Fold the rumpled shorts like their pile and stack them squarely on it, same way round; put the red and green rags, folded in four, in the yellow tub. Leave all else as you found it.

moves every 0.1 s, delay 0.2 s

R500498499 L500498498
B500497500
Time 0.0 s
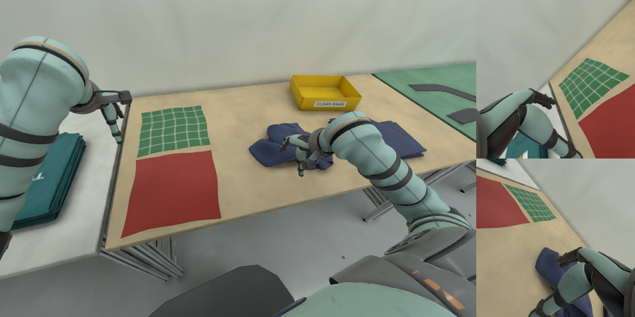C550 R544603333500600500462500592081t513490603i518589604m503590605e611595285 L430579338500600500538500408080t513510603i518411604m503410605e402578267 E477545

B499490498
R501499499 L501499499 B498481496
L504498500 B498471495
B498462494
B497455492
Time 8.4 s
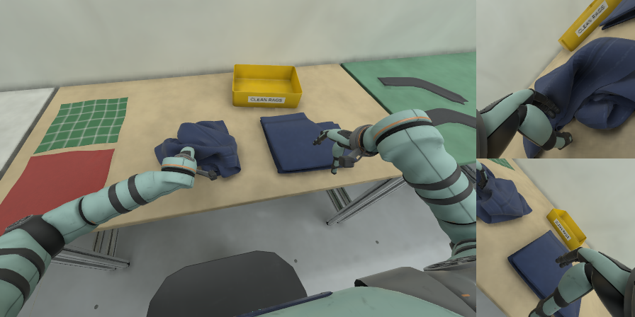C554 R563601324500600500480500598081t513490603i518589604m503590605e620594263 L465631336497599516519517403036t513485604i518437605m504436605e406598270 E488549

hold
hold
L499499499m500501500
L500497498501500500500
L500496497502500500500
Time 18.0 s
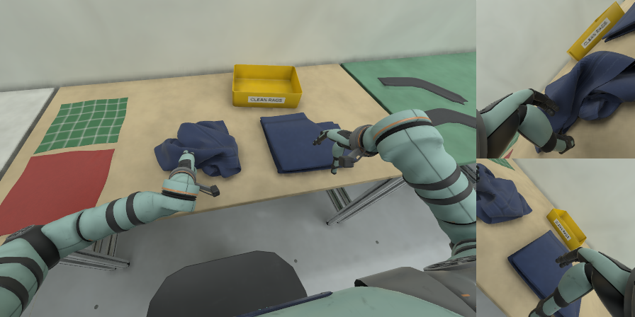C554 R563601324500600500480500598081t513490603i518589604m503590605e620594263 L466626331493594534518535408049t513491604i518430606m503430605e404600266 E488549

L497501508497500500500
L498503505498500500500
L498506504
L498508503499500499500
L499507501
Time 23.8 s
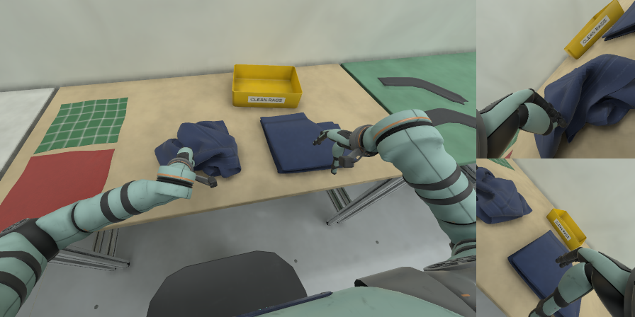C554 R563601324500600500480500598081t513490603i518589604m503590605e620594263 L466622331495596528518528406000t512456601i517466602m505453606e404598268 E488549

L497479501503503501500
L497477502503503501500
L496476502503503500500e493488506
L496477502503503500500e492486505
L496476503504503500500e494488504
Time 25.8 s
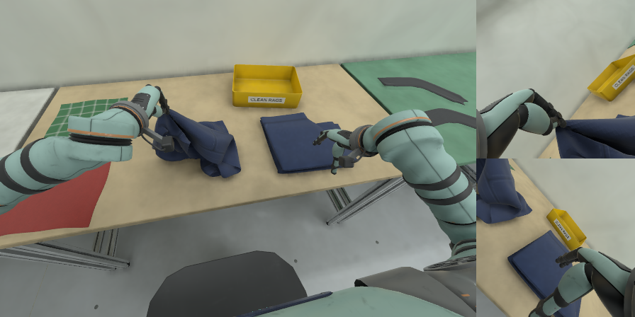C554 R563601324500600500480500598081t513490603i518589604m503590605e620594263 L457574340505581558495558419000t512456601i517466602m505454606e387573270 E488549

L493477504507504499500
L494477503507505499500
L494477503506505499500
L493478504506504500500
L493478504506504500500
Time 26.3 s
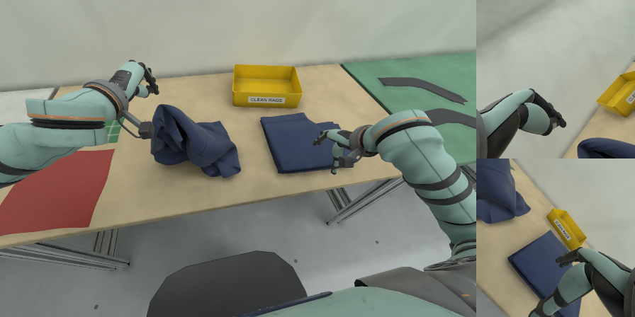C554 R563601324500600500480500598081t513490603i518589604m503590605e620594263 L454561343511574566490567427000t510456601i517467602m506454605e383568266 E488549

L493478504506504499500e493490494
L493479503506503499500e494491494
L494482503506503499500e495493495
L496486502504503499500e497496496
L497490501503502500500t505485492i499508496m498511495e498498498
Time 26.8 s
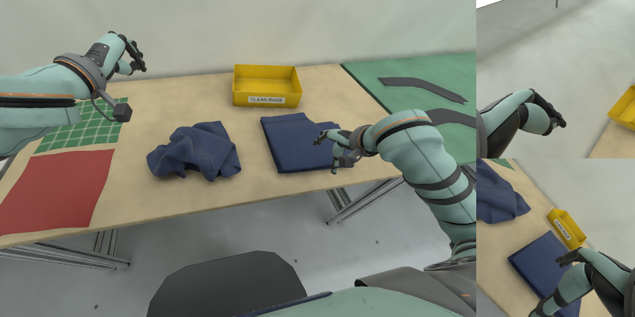C554 R563601324500600500480500598081t513490603i518589604m503590605e620594263 L451550346517566573486575436000t510456601i517467602m506453606e379562263 E488549

Lt504492497i500502498m497507496
Lt503500501i501498499m498505498
Lt502504503i501495501m499503499
hold
Li501497501
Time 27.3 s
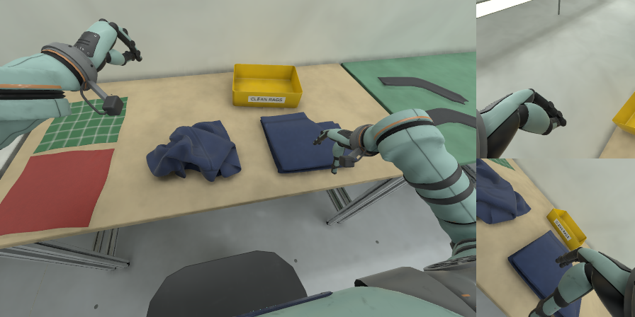C554 R563601324500600500480500598081t513490603i518589604m503590605e620594263 L450548346518564575485577438000t510457602i518464602m503453606e379561262 E488549

Li501498501
hold
Lt501504501
hold
Lm500502499
hold
Li501498501
L501501497499501501500t500506502i501496501m500500499
L501505494498502502500t500517503i503487503m500491501
L501510491496504504500t500528504i503475503m500480502
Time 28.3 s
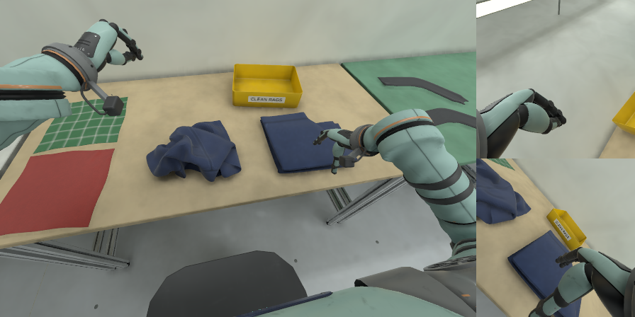C554 R563601324500600500480500598081t513490603i518589604m503590605e620594263 L451548346518565574484576437000t510458602i519462603m502453607e378561262 E488549

L502516488494505507500t501529502i502477501m501484500
L503520485493506509500t501518499i500483499m501487498
L504524483491508510500i499491499
L503527483490509510500t501503499i498496500
L503527483491509510500i497499500
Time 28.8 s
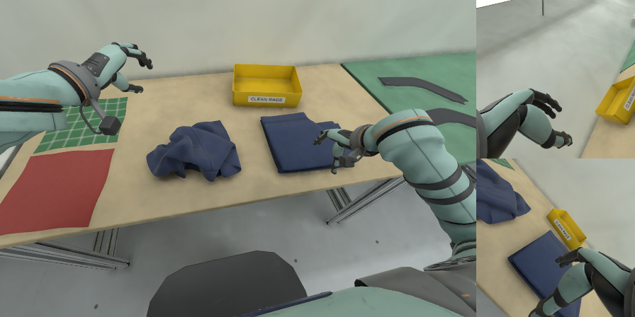C554 R563601324500600500480500598081t513490603i518589604m503590605e620594263 L452559339515575564467565432043t511488605i521433605m503433606e375557258 E488549

L504528483491508511500
L504529483490508511500t501500500m500501500
L504529483490508510500
L504530483490508510500t501499500i499500500m500501499
L504530484490509511500
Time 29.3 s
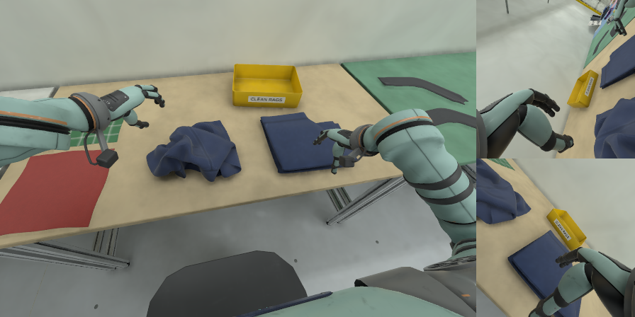C554 R563601324500600500480500598081t513490603i518589604m503590605e620594263 L454576330508587548445544429045t512490604i518432605m503432606e374554255 E488549

L504530484491509511500
L505532484492508511500
L507533484495508511500
L510533485497508512500
L514534486499508512500
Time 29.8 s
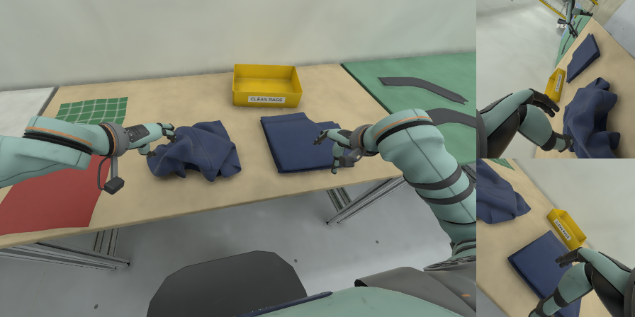C554 R563601324500600500480500598081t513490603i518589604m503590605e620594263 L456595321495594534427520435044t512489604i518432605m503433605e375557258 E488549

L517533487500508512500
L518531488500507511500
L516525490500506508500
L511518493501505506500
L506510495501503504500
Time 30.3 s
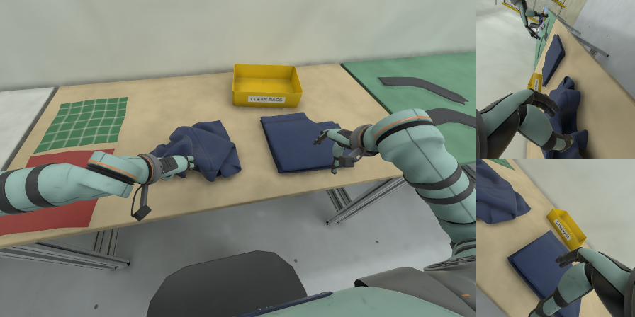C554 R563601324500600500480500598081t513490603i518589604m503590605e620594263 L464613315480591535416503446044t512489604i518432605m503433605e383568266 E488549

L502503497
hold
L500499499
Le500496502
hold
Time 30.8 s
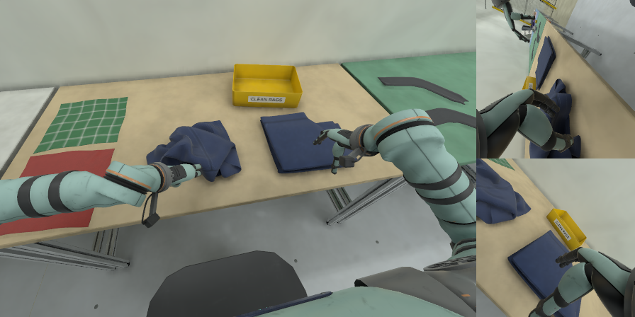C554 R563601324500600500480500598081t513490603i518589604m503590605e620594263 L466616314478590537415500448044t512489604i518432605m503433605e385571268 E488549

hold
hold
L499501500t501497500i500502500m500501500
L498504501t501492499i500505500m500502500
L498507503501499501500t500499500i500501500m500501500
L497509504502498502500t500502500
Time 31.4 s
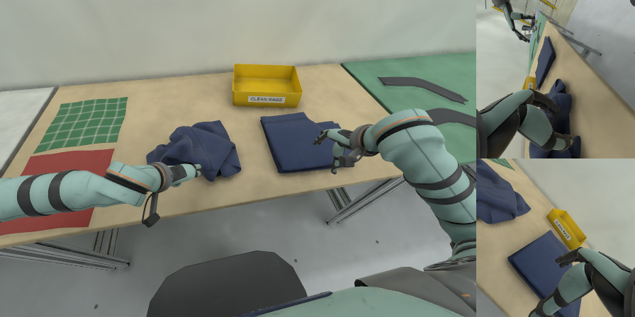C554 R563601324500600500480500598081t513490603i518589604m503590605e620594263 L466617314478591536415500448042t513487604i518433605m503433605e384570268 E488549

L496510505503498502500
L495511507503499501500
L495510507503499501500
L495509507503498502500
L494508508502498502500
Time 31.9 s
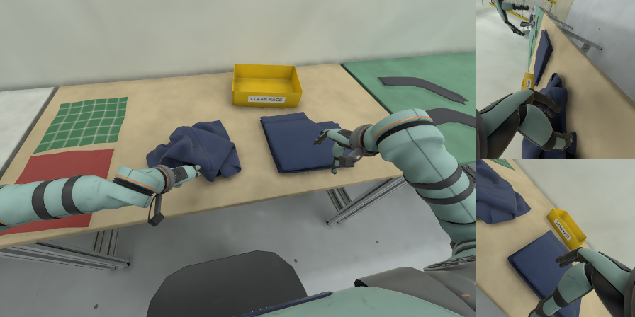C554 R563601324500600500480500598081t513490603i518589604m503590605e620594263 L464623318475588539416500446041t513487604i518434605m503434605e385575266 E488549

L494507509502498501500
L493506509
L492505509
L492504509500499500500
L493503509
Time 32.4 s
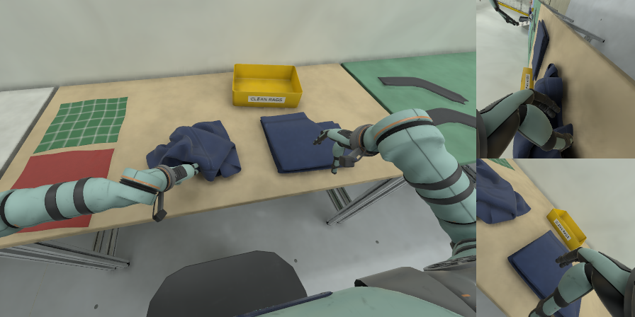C554 R563601324500600500480500598081t513490603i518589604m503590605e620594263 L461628323472587541418500443041t513488604i518434605m503434605e386577266 E488549

L495502507
L496500504
hold
hold
L500499499
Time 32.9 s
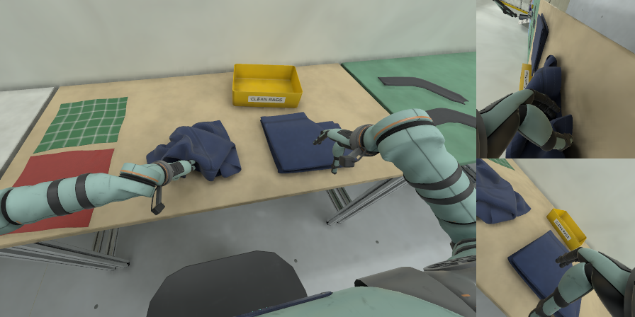C554 R563601324500600500480500598081t513490603i518589604m503590605e620594263 L458630327471587541418500443041t513488604i518434605m503434605e385577266 E488549

hold
Lt500497500i500502500m500502500
L499499500t500495500i500505500m500504500
L499498501t500495500m500504500
L499498501t500496500i500504500m500504500
L499499501t500496500i500504500m500504500
L499499500t500496500i500504500m500504500
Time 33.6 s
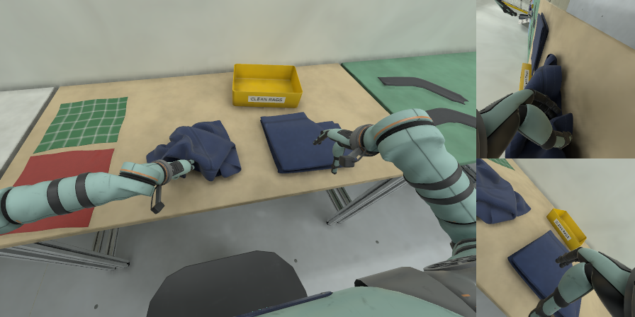C554 R563601324500600500480500598081t513490603i518589604m503590605e620594263 L458630328471587541418500443033t513483604i518438605m503438605e386576266 E488549

Lt500496500i500504500m500504500
Lt500496500i500504500m500504500
Lt500496500i500504500m500504500
Lt500496500i500504500m500504500
Lt500496500i500504500m500504500
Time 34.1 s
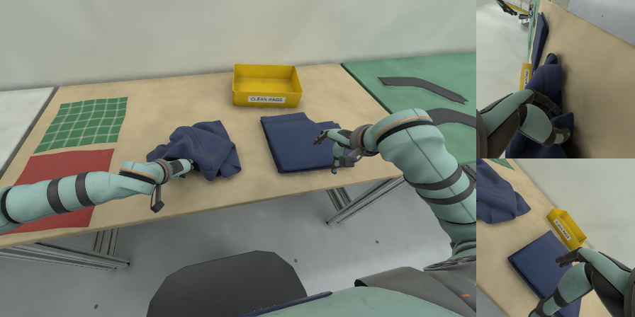C554 R563601324500600500480500598081t513490603i518589604m503590605e620594263 L457630328471587541418500443021t513478604i518444605m503444605e386576266 E488549

Lt500496500i500504500m500504500
Lt500496500i500504500m500505500
Lt500496500i500504500m500505500
Lt500496500i500504500m500505500
Lt500495500i500505500m500505500
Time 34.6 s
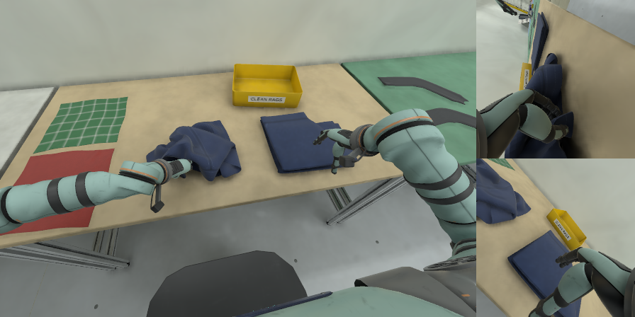C554 R563601324500600500480500598081t513490603i518589604m503590605e620594263 L457630328471587541418500443009t513472605i518450605m503450605e386576266 E488549

Lt499495500i500505500m500505500
Lt499495500i500505500m500505500
Lt500494500i500506499m500506500
Lt500492499i500507498m500506499
Lt500489497i499507498m501504498
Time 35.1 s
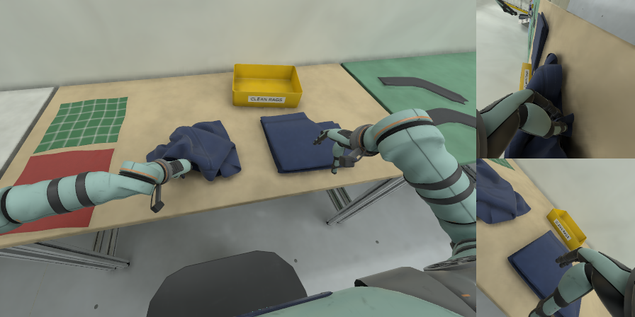C554 R563601324500600500480500598081t513490603i518589604m503590605e620594263 L457630328471587541418500443001t513469606i518455606m503456606e386576266 E488549

Lt502476490i498515493m501509495
Lt504465481i497523488m502513492
Lt505462479i497525487m502514492
hold
hold
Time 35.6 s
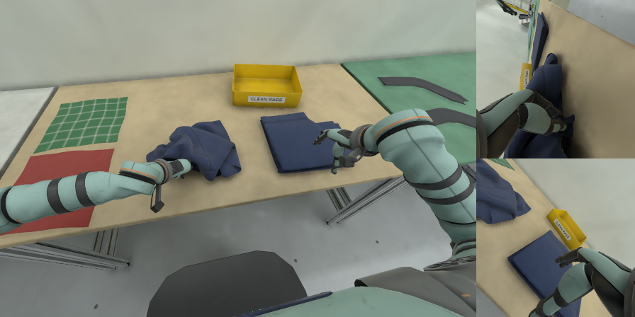C554 R563601324500600500480500598081t513490603i518589604m503590605e620594263 L457630328471587541418500443000t513467606i518456606m502459606e386576266 E488549

Li497525486
L500497499
L500495499
L499492498
L500490497
L500487497
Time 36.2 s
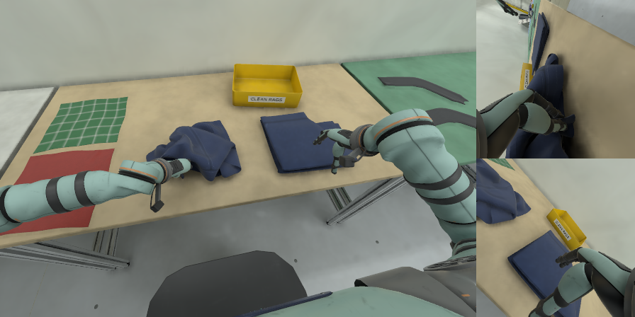C554 R563601324500600500480500598081t513490603i518589604m503590605e620594263 L457628328471587541418500443000t513467606i518457606m503459606e385575266 E488549

L500485497
L500485496
L500485497
L501485497
L500485497
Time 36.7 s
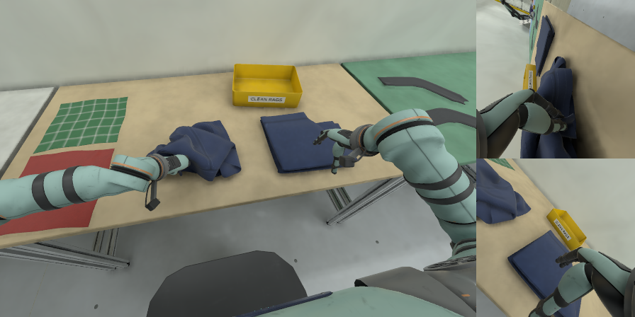C554 R563601324500600500480500598081t513490603i518589604m503590605e620594263 L457621327471587541418500443000t513467606i518457606m503459606e384571267 E488549

L500485496
L500484496
L500485497
L500487497
L500489497
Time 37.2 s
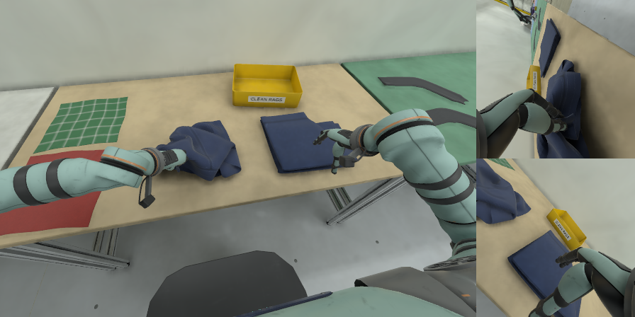C554 R563601324500600500480500598081t513490603i518589604m503590605e620594263 L458613325471587541418500443000t513467606i518457606m503459606e383566267 E488549

L500491498
L500494499
hold
hold
hold
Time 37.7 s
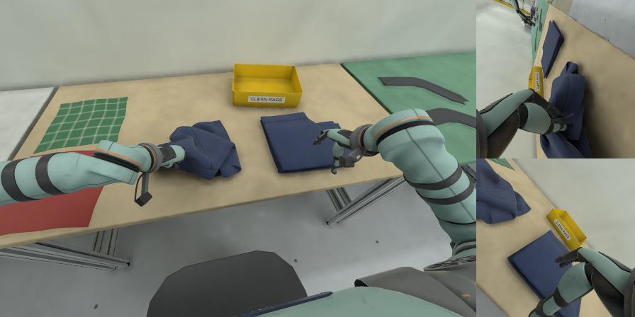C554 R563601324500600500480500598081t513490603i518589604m503590605e620594263 L458610325471587541418500443000t513467606i518457606m503459606e383564268 E488549

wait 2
L499495499501499499500
L499491501
L499487503501499498500
L499484504501499497500
L500481504501499497500
L499479505501498496500
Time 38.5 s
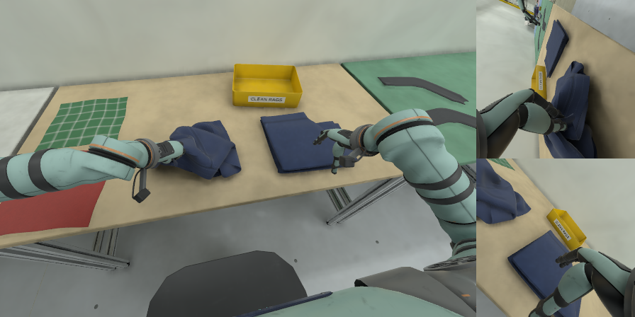C554 R563601324500600500480500598081t513490603i518589604m503590605e620594263 L458605326473587542419503441000t513467606i518457606m503459606e382562267 E488549

L499478505501498496500
L499478505501498496500e498486500
L499478505501498496500
L499479505502498496500
L499479505502499496500
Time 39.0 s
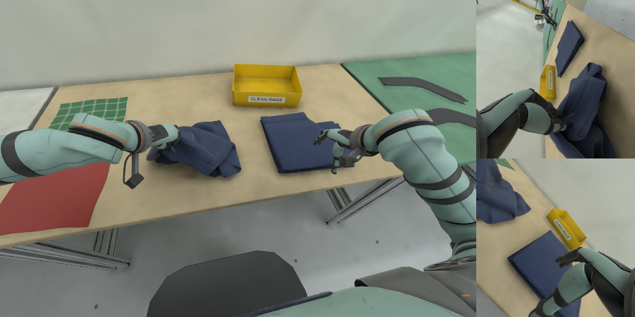C554 R563601324500600500480500598081t513490603i518589604m503590605e620594263 L457594330478588542422510439000t513467606i518457606m503459606e381555267 E488549

L499478505501499496500
L498478505501498496500
L498478505502498496500
L499478505502498496500
L499478504501498496500
